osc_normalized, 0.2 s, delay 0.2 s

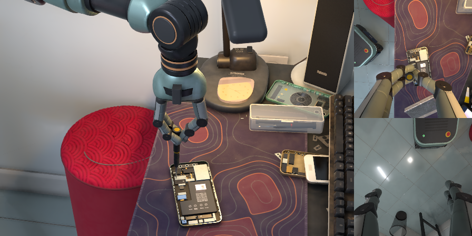R 432 -237 65, 0 0 -100, 0 100 0, 126, tips 0 -75 146, 12 74 147, -12 74 147. L 481 581 119, 0 0 -100, 68 73 0, 0, tips 0 6 145, 12 -5 146, -12 -4 145. Camera 1127 124 826, -63 44 -65, 58 81 -1

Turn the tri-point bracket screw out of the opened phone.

[0.000, 0.000, 0.000, 0.000, 0.000, 0.000, -1.00, 0.000, 0.000, 0.000, 0.000, 0.000, 0.000, 0.000, 0.000, 0.000, -0.011, 0.000, 0.000, -0.001, 0.000, 0.314, 1.00, 0.000, 0.000, 0.000, 0.000, 0.000, 0.000, 0.000, 0.000, 0.000]
